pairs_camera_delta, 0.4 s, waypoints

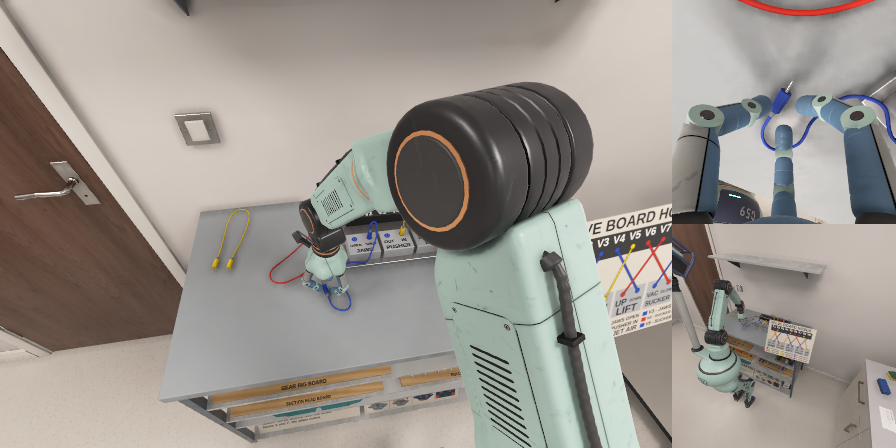R -21 149 720, 0 67 74, 94 -25 23, 26, tips 0 -21 146, 18 11 146, -18 10 146. Base. Camera 1523, 0 -68 -74

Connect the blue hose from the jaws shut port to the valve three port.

position x=+0 y=+12 z=+15 rotation rx=+0.1 ry=-0.1 rz=+0.0 grip=-26 thumb thumb_x=+0 thumb_y=+13 thumb_z=-5 index index_x=-15 index_y=-9 index_z=-8 middle middle_x=+15 middle_y=-8 middle_z=-8
